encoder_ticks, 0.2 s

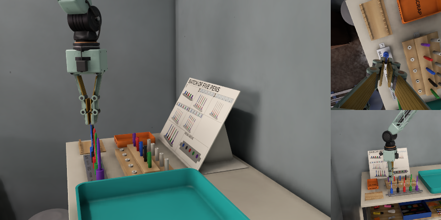R joints 37 43 95 0 41 167, 685 -497 960, 0 0 -100, -41 -91 0, 7. Torso joints 152. Camera -449 -431 1223, 94 -28 -21, -29 -96 -1
2471,2541,3133,2049,2519,3948,7,152

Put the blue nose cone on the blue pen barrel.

2471,2542,3133,2049,2519,3948,15,152
